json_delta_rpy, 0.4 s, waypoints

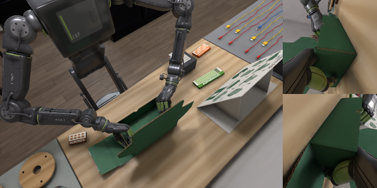R 508 -117 23, 74 -13 -66, 12 99 -5, 0, tips 16 36 123, 21 49 124, 4 51 124, -13 50 123, -28 50 109. L 504 124 34, 65 -24 -72, 6 96 -27, 7, tips 16 -34 124, 21 -55 124, 4 -58 124, -13 -60 121, -27 -63 110. Base. Camera 819 -171 807, -52 28 -81, 60 80 -10

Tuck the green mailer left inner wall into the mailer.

{"right": {"position": {"x": 0.0, "y": -1.3, "z": -4.5}, "rotation": {"roll": 0.0, "pitch": -2.1, "yaw": 0.0}, "thumb": {"thumb_x": 1.0, "thumb_y": 16.2, "thumb_z": -6.0}, "index": {"index_x": -1.3, "index_y": -7.5, "index_z": -3.2}, "middle": {"middle_x": 0.1, "middle_y": -2.2, "middle_z": -1.1}, "ring": {"ring_x": 1.4, "ring_y": -5.9, "ring_z": -2.7}, "little": {"little_x": 1.0, "little_y": -1.0, "little_z": 0.0}}, "left": {"position": {"x": -1.7, "y": 1.4, "z": -14.5}, "rotation": {"roll": 0.0, "pitch": -0.9, "yaw": -0.3}, "grip": 0.00, "thumb": {"thumb_x": 1.0, "thumb_y": -17.0, "thumb_z": -6.0}, "index": {"index_x": 0.0, "index_y": 3.0, "index_z": -1.0}, "middle": {"middle_x": 0.1, "middle_y": 0.0, "middle_z": -0.8}, "ring": {"ring_x": 0.2, "ring_y": 1.0, "ring_z": 0.1}, "little": {"little_x": -0.1, "little_y": 2.7, "little_z": -1.1}}}
